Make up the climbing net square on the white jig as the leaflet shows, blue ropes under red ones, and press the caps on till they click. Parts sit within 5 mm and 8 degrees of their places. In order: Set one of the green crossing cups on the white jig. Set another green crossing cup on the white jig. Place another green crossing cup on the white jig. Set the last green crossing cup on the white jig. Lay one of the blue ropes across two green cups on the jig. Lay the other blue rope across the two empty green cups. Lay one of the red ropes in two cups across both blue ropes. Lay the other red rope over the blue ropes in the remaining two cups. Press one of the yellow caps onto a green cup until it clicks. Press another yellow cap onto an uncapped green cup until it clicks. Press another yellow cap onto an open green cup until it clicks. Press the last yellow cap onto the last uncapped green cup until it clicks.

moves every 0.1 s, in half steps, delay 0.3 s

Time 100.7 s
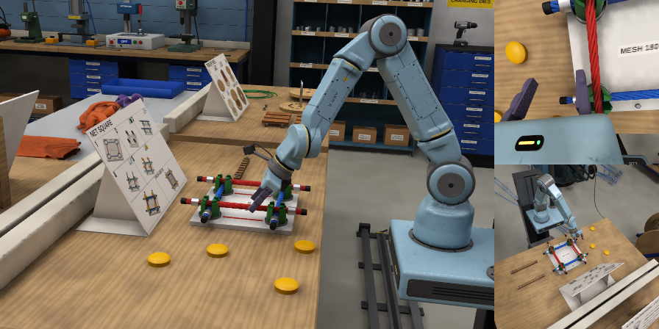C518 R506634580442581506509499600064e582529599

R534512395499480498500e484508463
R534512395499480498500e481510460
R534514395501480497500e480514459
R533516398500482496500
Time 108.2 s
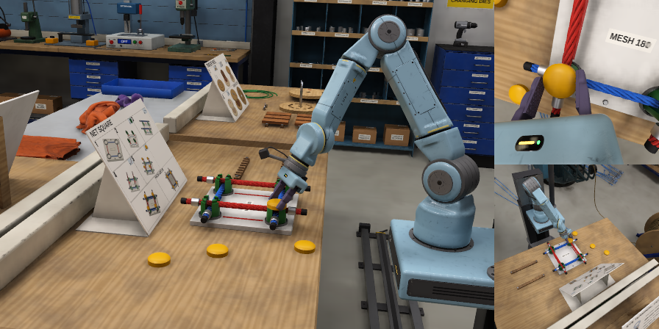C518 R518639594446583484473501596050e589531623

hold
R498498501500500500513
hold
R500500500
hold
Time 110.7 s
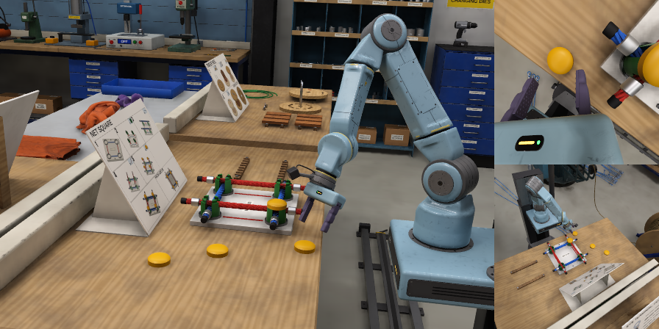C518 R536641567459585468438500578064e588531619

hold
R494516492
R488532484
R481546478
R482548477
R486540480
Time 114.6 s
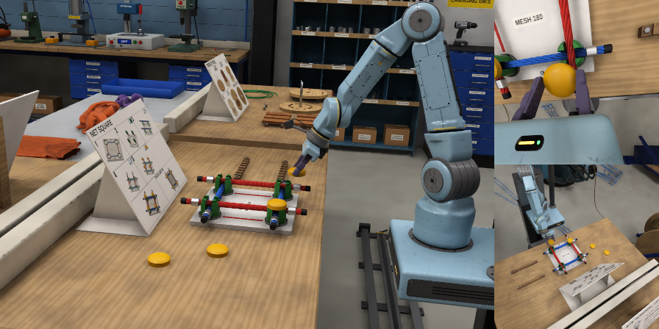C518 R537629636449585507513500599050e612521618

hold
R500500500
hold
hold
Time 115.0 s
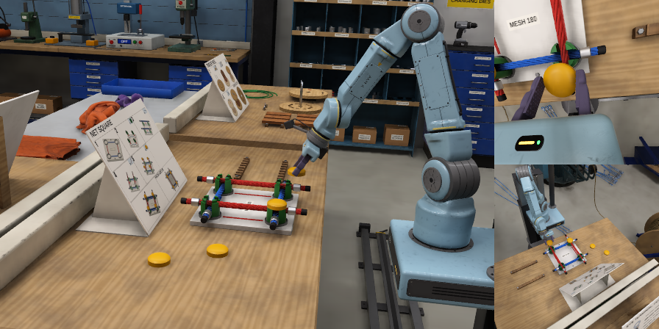C518 R537629638448585507513500599050e613522622

R489504501
R479510503
R473514504
R473514504
R475514503
R479516503
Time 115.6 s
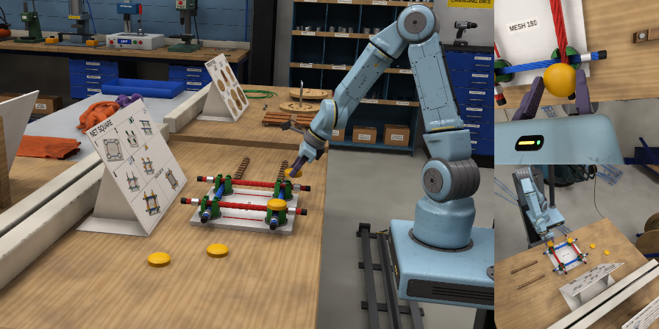C518 R534631638448585507513500599050e611523623

R484516503
R489516501
R496516500
R498518501
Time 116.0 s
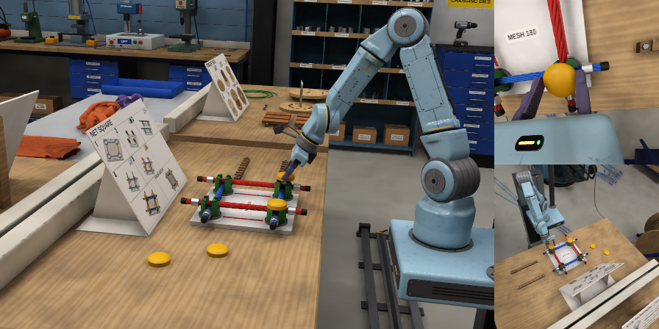C518 R529634639448585507513500599050e605526626

R498518501
R497516499
R497518499
R497522499
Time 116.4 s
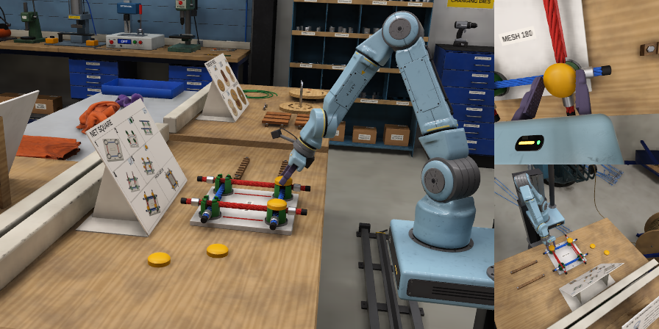C518 R528638639448585507513500599050e603529631

hold
hold
R499508498
R499500498
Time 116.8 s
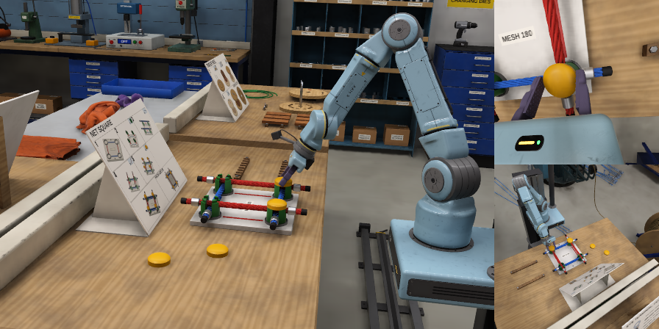C518 R528639639447585506513501599051e604530634

hold
R500500500
hold
hold
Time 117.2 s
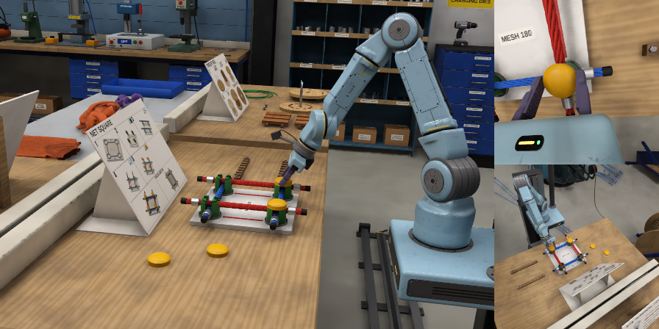C518 R528638639448585507513500599050e603530633

R500500500502500499513
hold
R499500503
R500498504
R501482506
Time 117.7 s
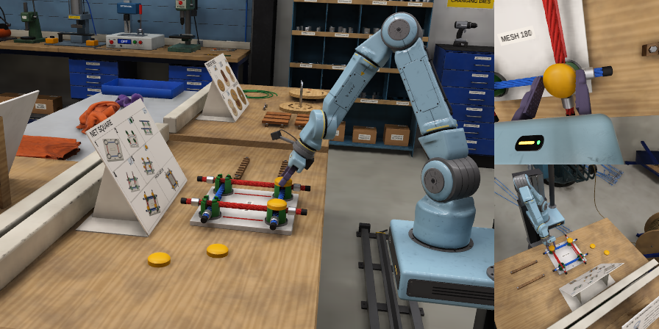C518 R528638639448585507513500599051e603529632

R499466503
R491460482
R481464460
R467476432500496500500
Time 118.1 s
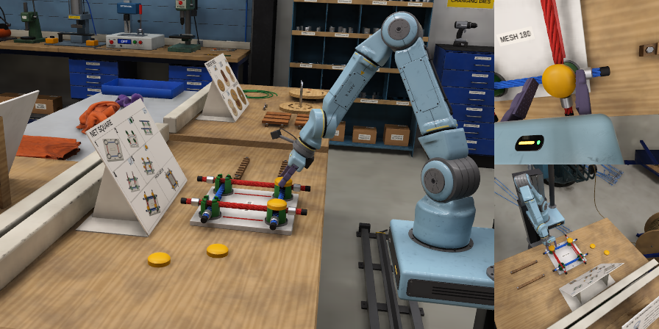C518 R528637640448585507513500599064e603528630

R457490410499492503500
R452500401499492503500
R454504400501492502500
R453506398501492502500
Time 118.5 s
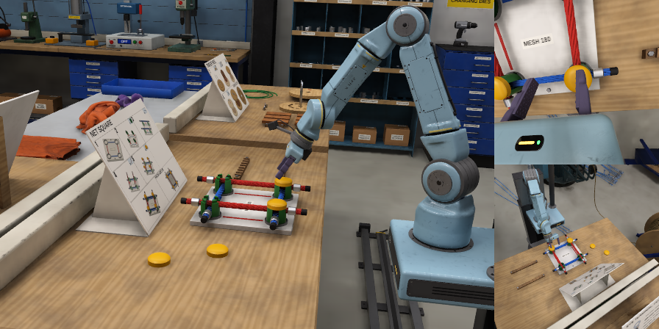C518 R524629632448585506512500599064e601523614

R454508400501492502500
R454510400501490502500
R453512398499490503500
R453516398499492503500
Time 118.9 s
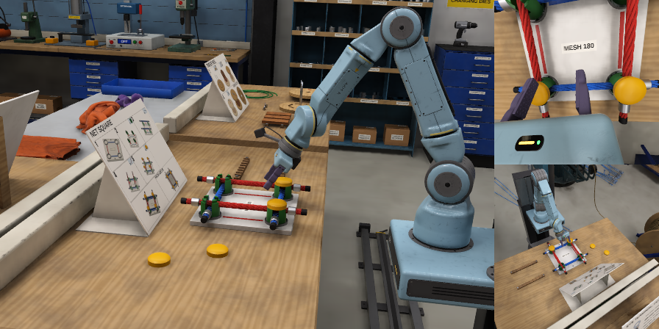C518 R513630610446584503506500600064e593524603

R455516402501492502500
R453518398501490502500
R454522400500490504500
R456526408499492503500
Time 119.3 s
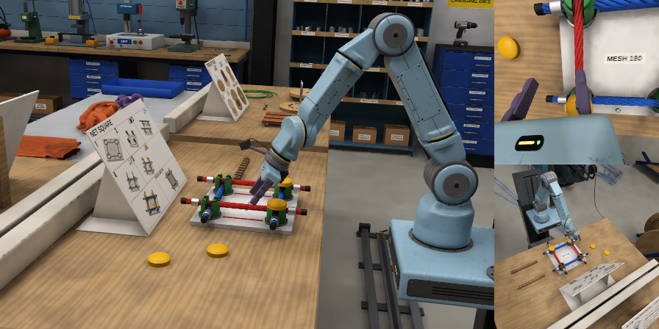C518 R503633588445583500499500600064e584528590

R461526419499494503500
R474520437
R485512469
R493504486
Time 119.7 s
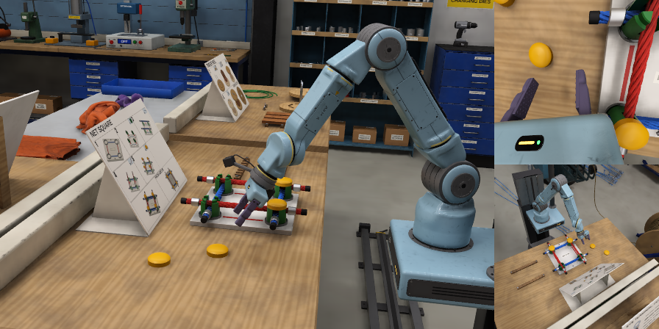C518 R493638567443582496493500600064e575534574

hold
hold
R501498502
hold
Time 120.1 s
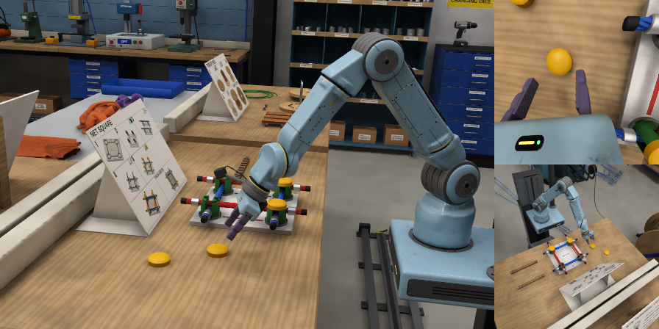C518 R489641557443582495491500600064e572538567

hold
hold
R491514495
R480530492
R472544489
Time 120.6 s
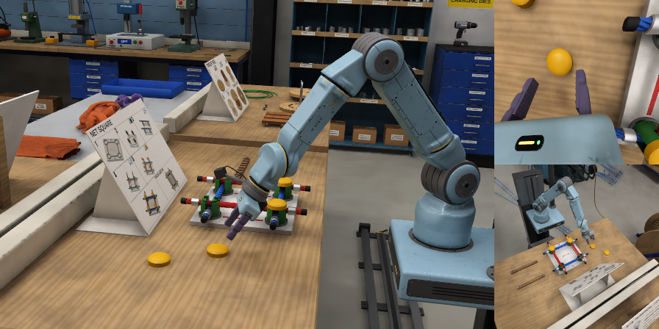C518 R489641558443582495491500600064e572538567

R472548487
R477540489
R486524494
R495508498
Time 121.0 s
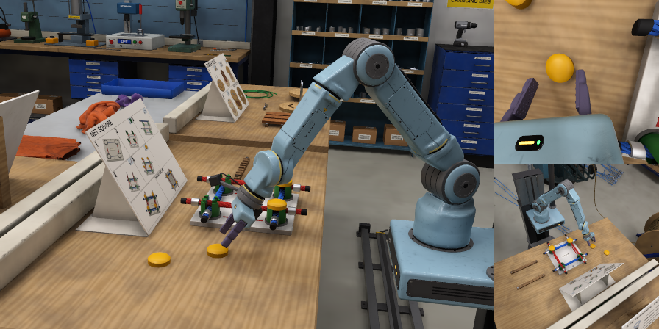C518 R486647556443582495491500600064e566542569

hold
hold
hold
hold
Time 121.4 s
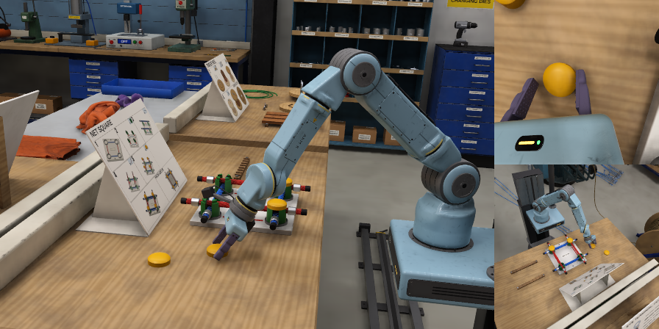C518 R482653555443582495491500600064e561547571

R500500500500500500478
hold
hold
hold
hold
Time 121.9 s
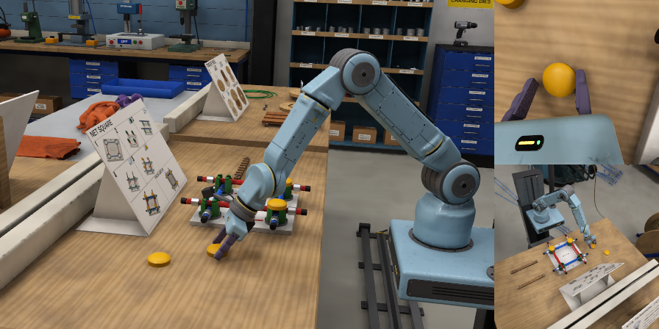C518 R482653555443582495491500600060e561547571

hold
R500494500
R501482502
R501464515
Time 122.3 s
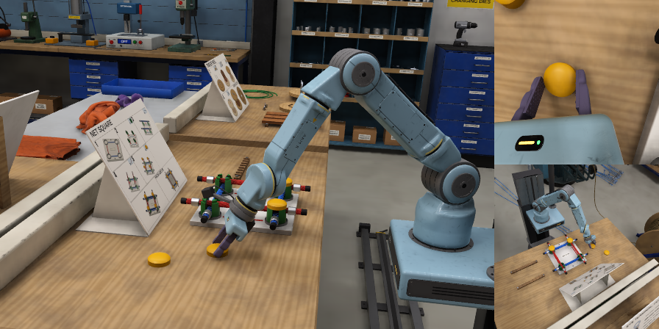C518 R482653555443582495491500600050e561547571

R501448539500502500500
R504444563500506500500
R503446576500508500500
R503452585502508499500
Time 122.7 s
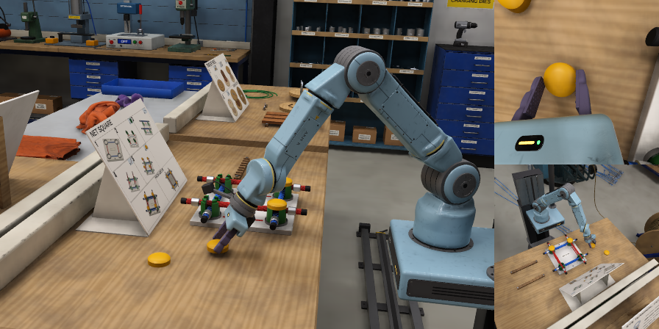C518 R482649556443582495491500600050e564545568

R504458587502508499500
R505464589500508500500
R504470596500510500500
R504476591500508500500
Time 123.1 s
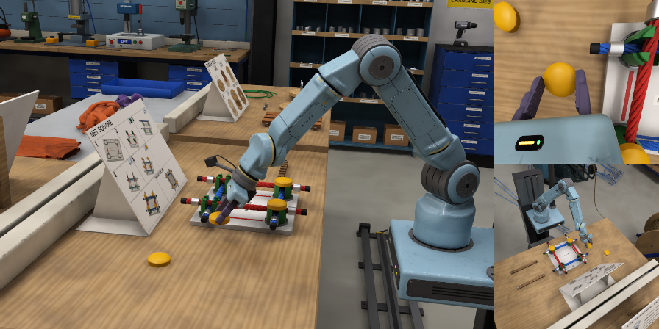C518 R483637572443582498496500600050e572539566

R503484581500506500500
R503492567500504500500
R502498541
R501502520500502500500
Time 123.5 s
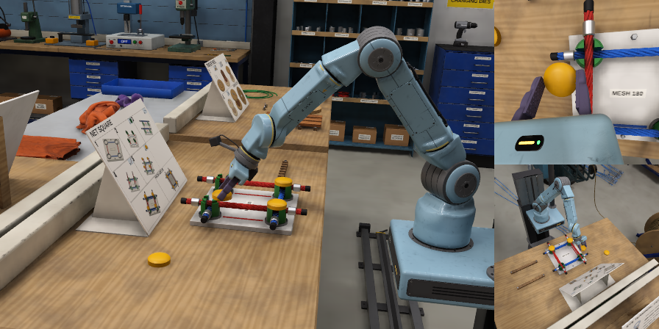C518 R484630591443582501502500600050e574535573

hold
hold
hold
hold
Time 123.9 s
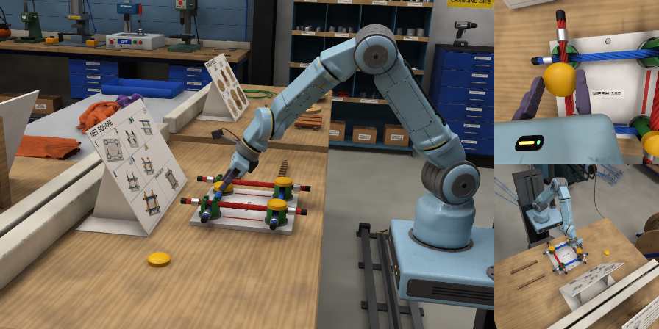C518 R485629601443582502504500600050e573535579

hold
R487506500
R473514500
R467520500
R469518500
R476518501
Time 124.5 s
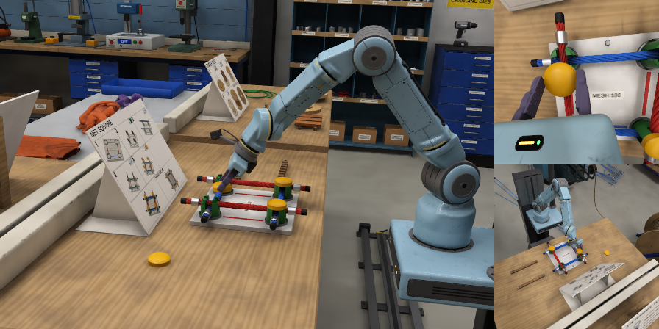C518 R483630602443582503505500600050e572536578

R484520499
R493520499
R497516499
R500516500
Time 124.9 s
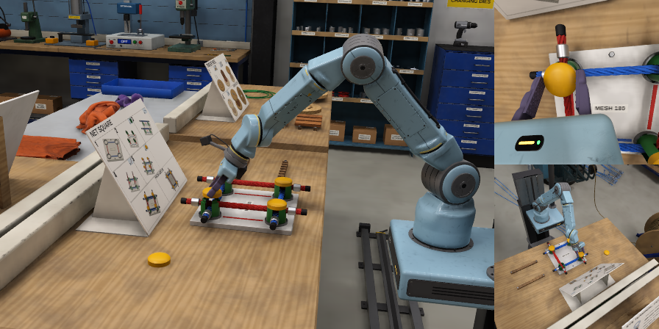C518 R477634602443582503505500600050e566541578

R498516501
R498516501500500500500
R497520499
hold
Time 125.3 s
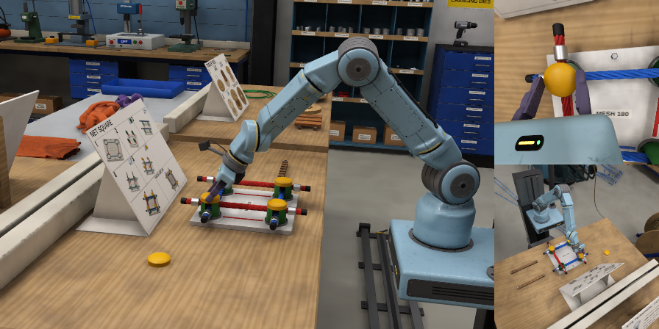C518 R476637602442582502505500600050e564542580

hold
R500510500
R500502500
R501500502
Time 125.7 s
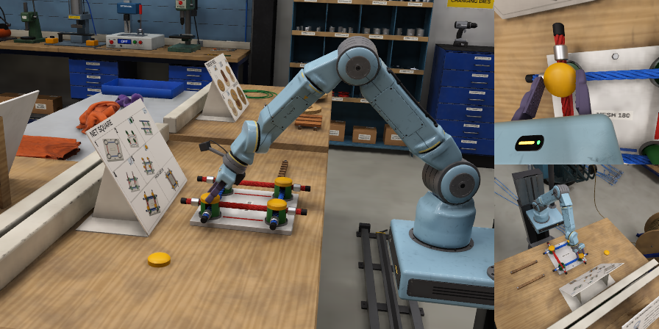C518 R476638602441581502504501600050e564542582

hold
hold
hold
hold
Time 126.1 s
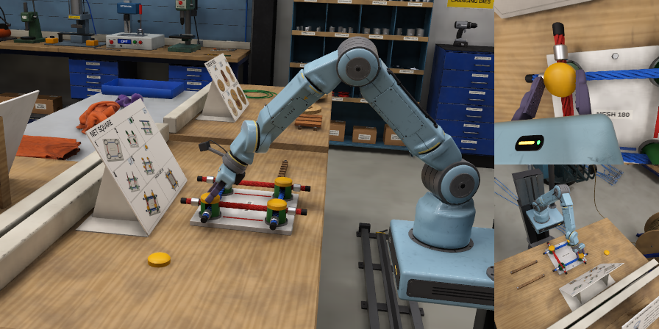C518 R476638601442582502505501600050e564543580

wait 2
R501500502502500499513
R499500503
R499500503
R500498504
R501482506
R499466503
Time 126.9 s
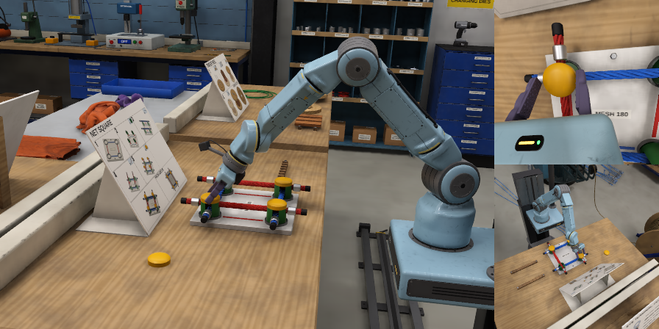C518 R476638602442582503505500600063e564543580

R495462485
R487466464
R478482435501500502500
R468498411
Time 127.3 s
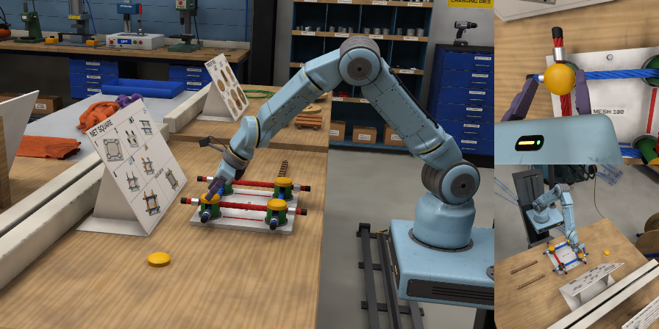C518 R476634603443582503505500600064e565542578

R466512401501502502500
R466516397500502504500
R467518398
R467522403
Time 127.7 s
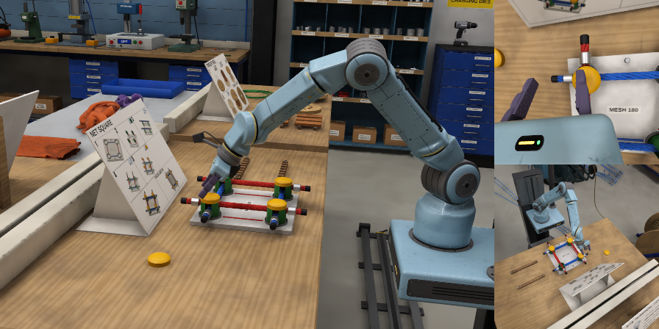C518 R472630590442581503504500600064e566543567

R465526399501500502500
R467524403500502504500
R469524408
R473526416501500502500
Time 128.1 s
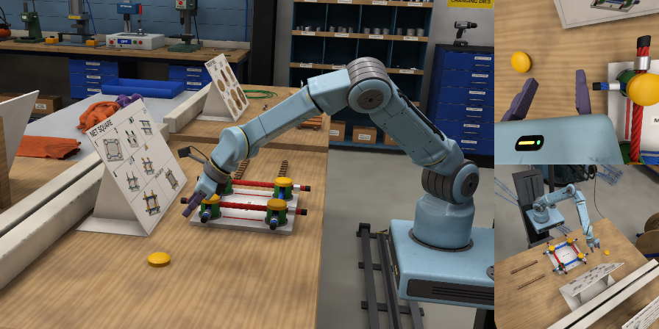C518 R464634567441580503505500600064e564553549

R479520443501500502500
R489510468
R496504487
hold
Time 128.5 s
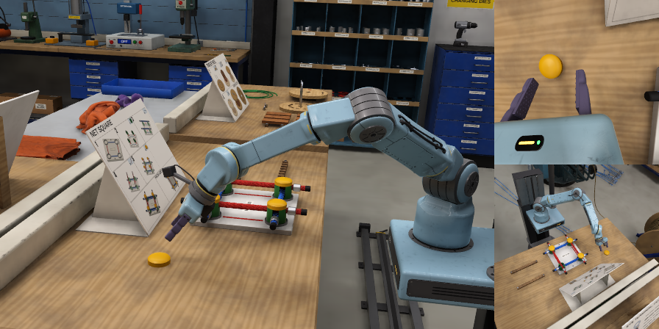C518 R457639547439579504506500600064e563567535

hold
hold
hold
R495514498
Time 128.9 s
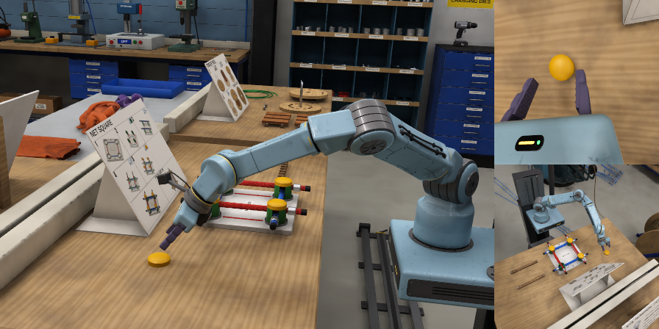C518 R456641543439579504506500600064e563571532

R489532496
R481548493
R479548493
R482540495
R488524497
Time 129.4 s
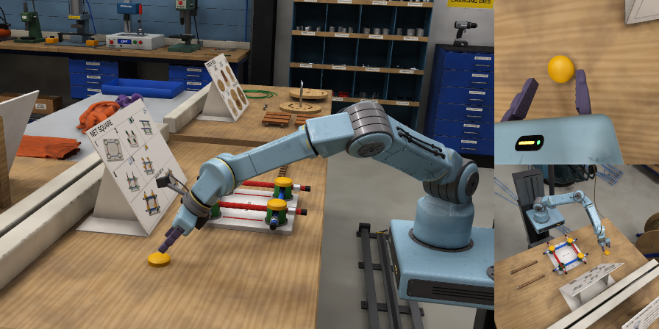C518 R455644543439579504506500600064e561573532

hold
hold
hold
hold
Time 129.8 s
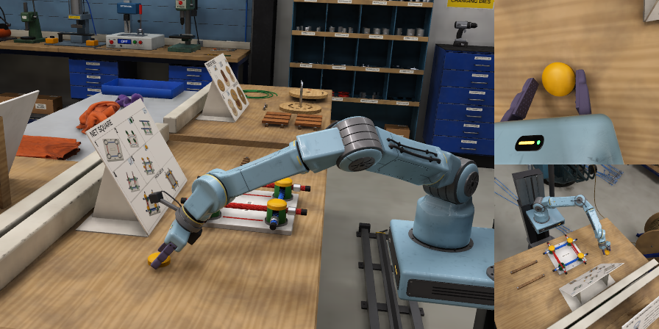C518 R451652541439579504506500600064e557580532

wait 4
R499500498
hold
hold
hold
R500500500500500500478
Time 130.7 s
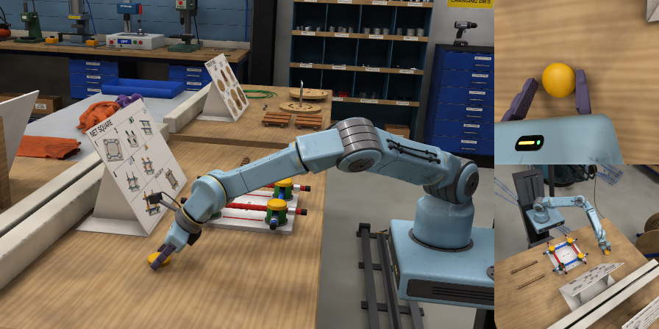C518 R451652541439579504506500600064e557581532

hold
hold
hold
hold
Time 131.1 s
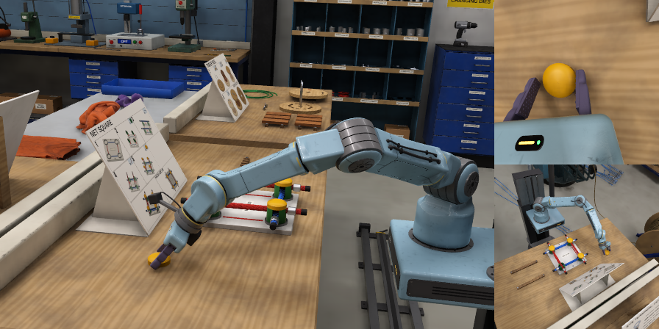C518 R451652541439579504506500600055e557581532

hold
R501492502
R502478504
R510464520
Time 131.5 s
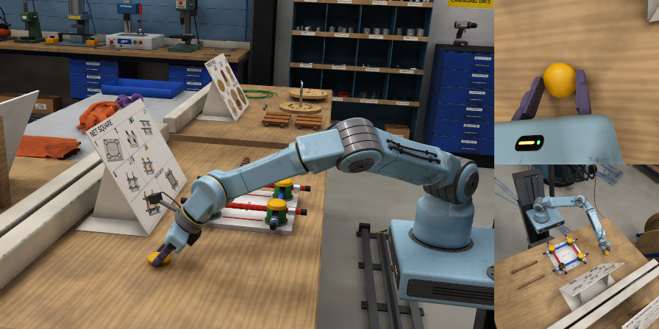C518 R451652541439579504506500600051e557581532

R522458550
R531456574500504500500
R535458585500508500500
R537462586499508498500
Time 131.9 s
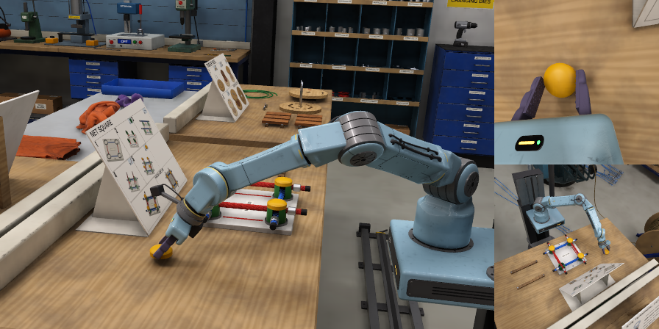C518 R452647544438579504506500600051e558577532

R538466588499508498500
R539466594500508500500
R538468593500508500500e516442561
R539470594500508500500e515446564
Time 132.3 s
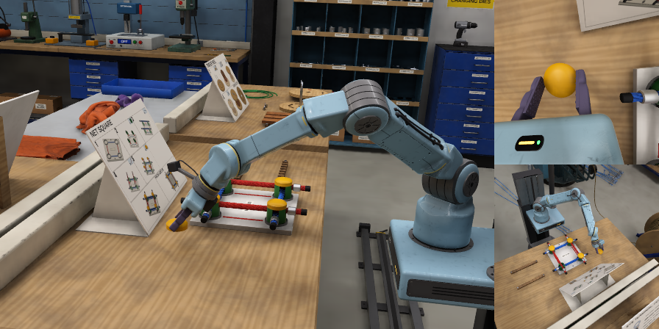C518 R460638563439579507511500599051e562562541

R539474594500508500500e515452559
R541476594499508498500e515458559
R540478592499508498500e518462560
R540480596502510499500e518466565
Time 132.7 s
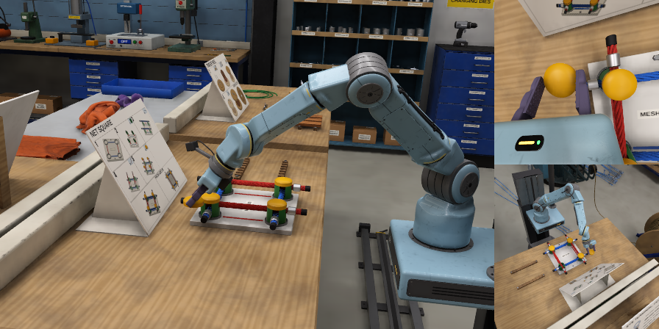C518 R468631583439579510517500599051e565549554

R539484594500508500500e517470563
R540486596500508500500e515472564
R541490600500508500500e514476566
R540496596500508500500e514482566
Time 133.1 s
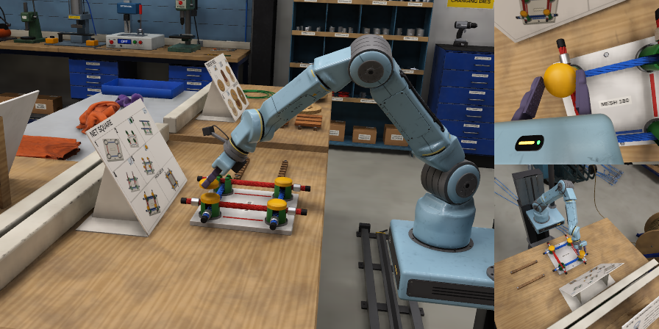C518 R477627604440579514523500597051e569541568

R539502594500508500500e513486569
R539510590500508500500
R536516585500506500500
R527518565
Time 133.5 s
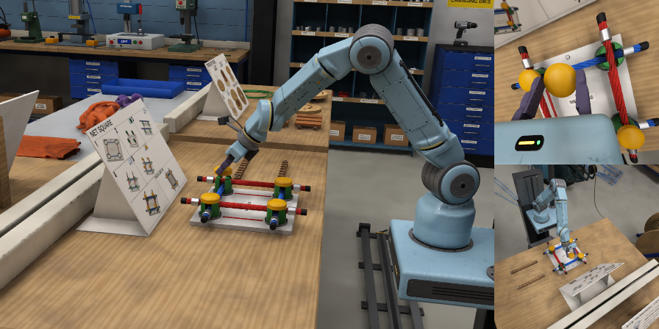C518 R486625626441579518529500596051e572535583

R515512541
R510506520
hold
R501500502
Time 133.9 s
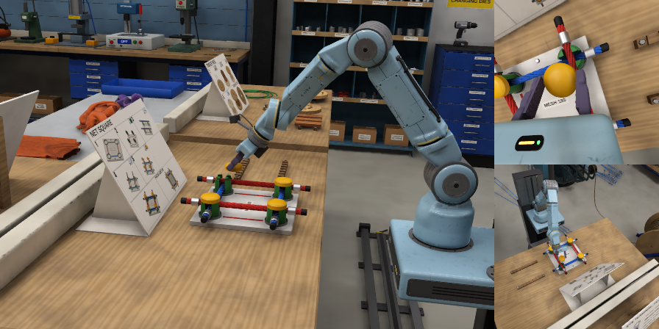C518 R493628642442579520532500595051e574534598

hold
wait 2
R490506503
R481512507
R475516508
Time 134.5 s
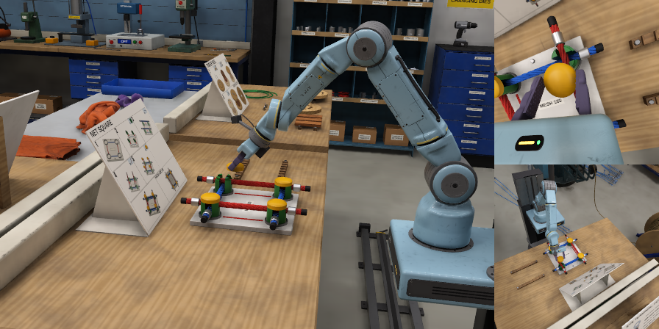C518 R494629644442579520532500595051e575534600

R475514508
R475514508
R479516508
R485516505
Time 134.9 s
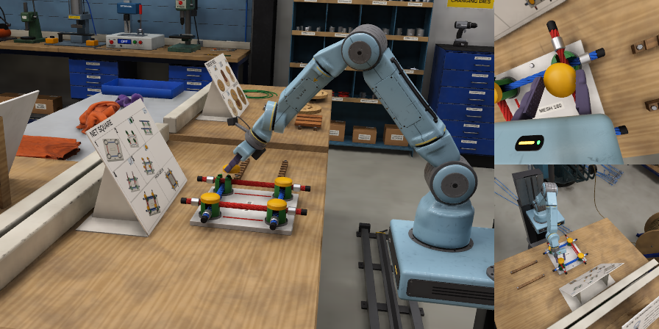C518 R490631645442579520532500595051e571537601

R490514503
R495516503
R498518501
R500516500
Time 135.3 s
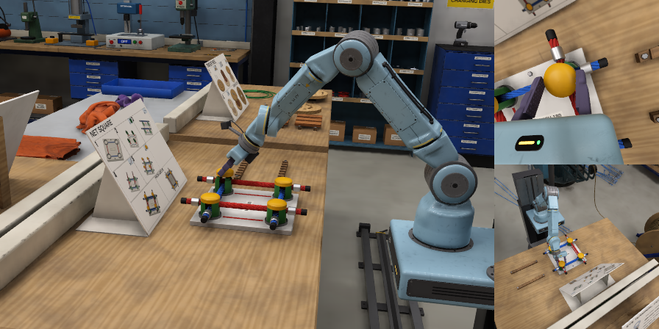C518 R486634646442579520532500595051e567540602

R498518501
R496520502
R496524502
hold
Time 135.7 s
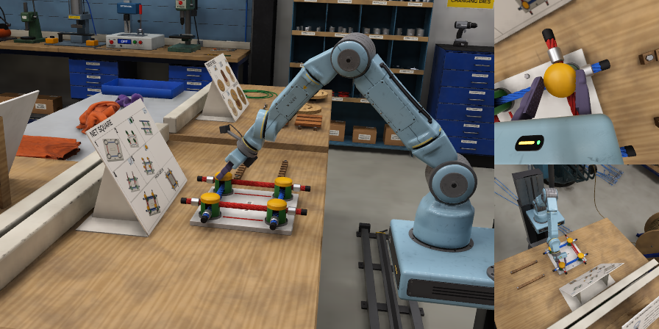C518 R485637646441579520532500595051e566542605

hold
R498510501
R500504500
R500502500
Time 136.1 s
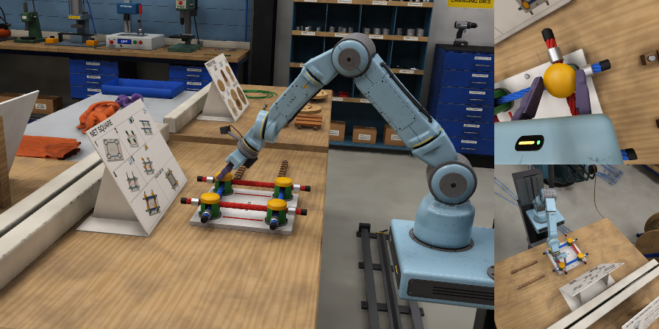C518 R485638647441578519532501595051e566542607

hold
R500502500
hold
R500502500501500497519
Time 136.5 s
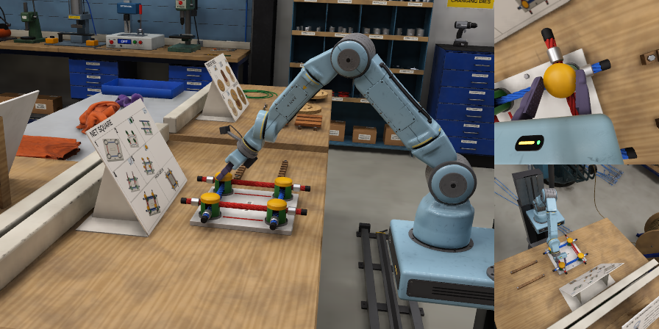C518 R485638646441579519532500595051e566542606

hold
R501500502500500500500
hold
R502496504
